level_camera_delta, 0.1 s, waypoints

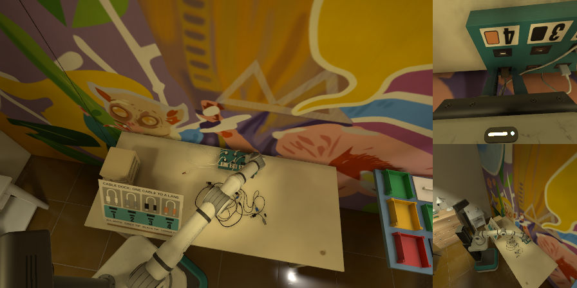R 309 1400 689, 10 84 54, -99 2 15, 25. Base. Camera 2194, 5 87 49, 100 -6 0

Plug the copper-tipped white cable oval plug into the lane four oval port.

R496474488501500500500 B500500500
